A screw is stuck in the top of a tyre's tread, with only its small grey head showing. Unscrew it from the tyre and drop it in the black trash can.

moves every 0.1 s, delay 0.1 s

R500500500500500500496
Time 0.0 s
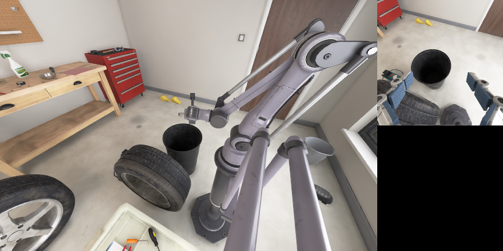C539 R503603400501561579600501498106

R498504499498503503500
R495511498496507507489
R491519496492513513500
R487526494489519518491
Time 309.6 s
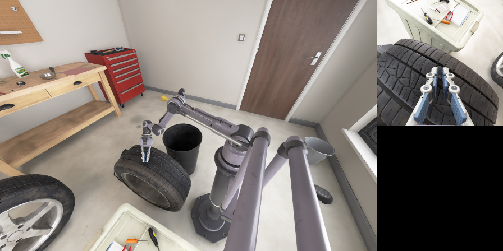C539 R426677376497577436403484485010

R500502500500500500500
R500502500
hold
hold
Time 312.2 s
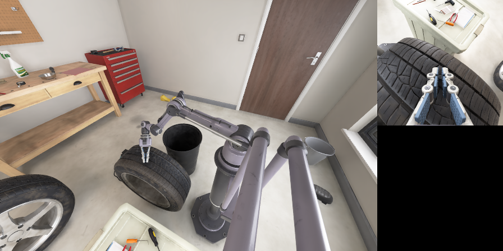C539 R426678376501576435404484479006

R500510501504496500500
R500510501503497500500
hold
hold
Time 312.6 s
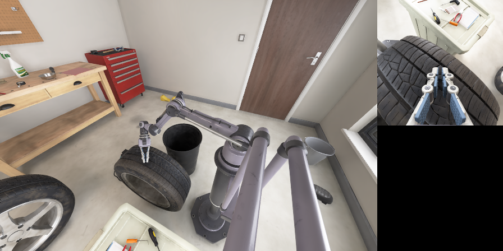C539 R426678376505577437405484473006

R500510501503498501500
R499510501504497501500
R499510501504496501500
R499511501504496501500
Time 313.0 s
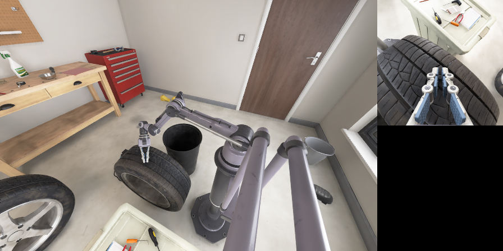C539 R426678376507578437406484471006

R500511501503496502500
R500511501503497502500
hold
R498510504504500501500
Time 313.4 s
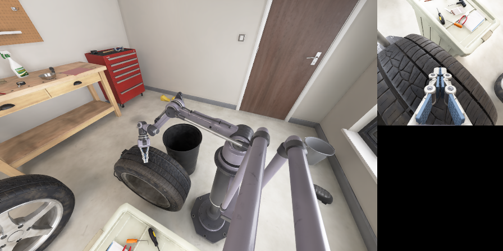C539 R426678375510578438408483465000

hold
hold
R499506502
R500503500503501501510
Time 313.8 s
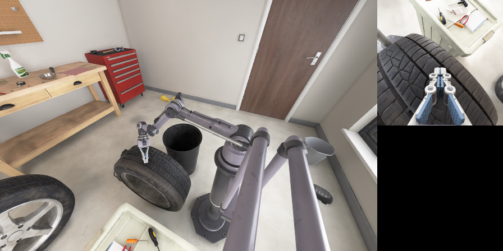C539 R426678375510578439408484464000

R500501500502501501508
R500499501502500500500
R501498502505496498500
R502497502508492497500
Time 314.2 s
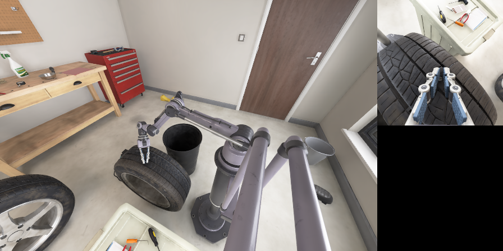C539 R426678375509580440408484464013

R501498502509490496500
R501500502508491496500
R501500501505494497500
hold
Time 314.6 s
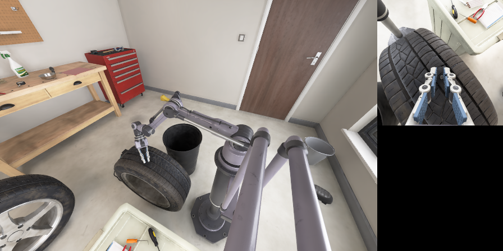C539 R427677376520585451413493452014

hold
hold
hold
R499502500
R499503500
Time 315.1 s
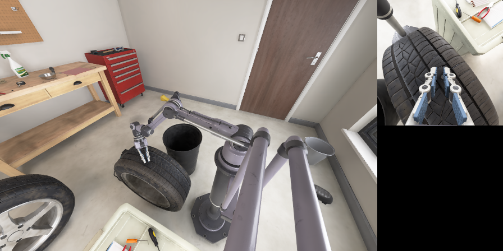C539 R427677376523586455414496449014

hold
hold
R500501501
R500500501
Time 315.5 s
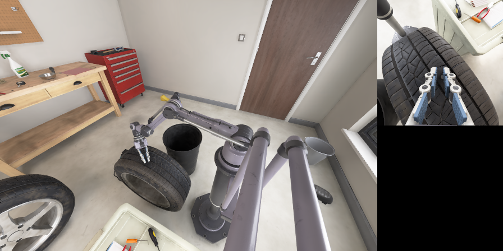C539 R427677376523586454414496449014

R500501501
R499503500
hold
hold
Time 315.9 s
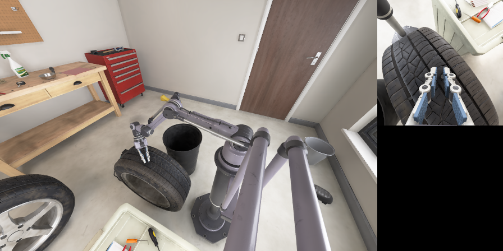C539 R427677376523586454414496449014

hold
R500501501
R500500501
R500501501
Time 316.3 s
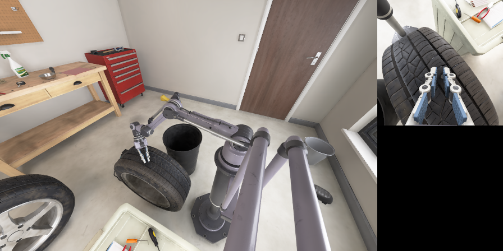C539 R427677376523586454414496449014

R499503501
hold
hold
R500501501
